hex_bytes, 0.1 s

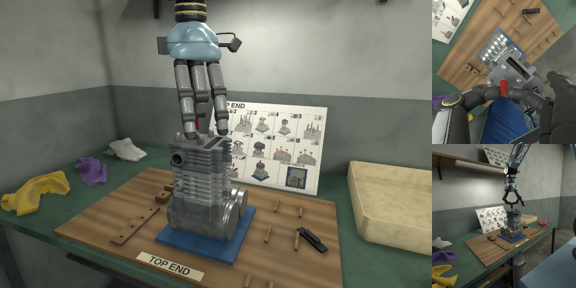R -46 120 506, 0 100 1, 29 1 -96, 10, tips 0 -18 156, 30 95 176, 0 15 158, -30 100 175. Base. Camera 442, 0 35 94, 100 1 0

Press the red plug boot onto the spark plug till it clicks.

8008017F5800800800FFF800800800800800800800800800800800800800800800
